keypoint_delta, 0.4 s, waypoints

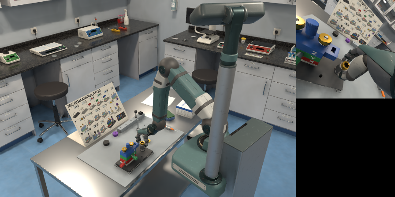R -38 1049 1301, -7 100 -2, -63 -2 78, 39, tips 14 20 124, 24 74 125, 6 73 125. Base. Camera 1125, 0 49 87, 100 0 0

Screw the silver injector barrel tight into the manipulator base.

R480502474549495569528497529t500501500i500500500m501500500 B500500500
